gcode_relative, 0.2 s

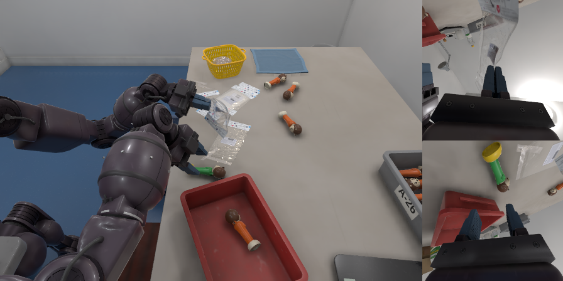R 793 187 118, 51 6 -86, 32 91 25, 50. L 815 372 166, 95 -28 -15, 31 84 43, 2. Camera 856 -270 655, -3 71 -71, 100 3 -2

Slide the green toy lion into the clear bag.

T1 G91 G1 X-13.8 Y24.9 Z-23.1 A-3.4 B-1.7 C6.6 S49.7
T2 G91 G1 X0.0 Y0.0 Z0.0 A0.0 B0.0 C0.0 S0.0
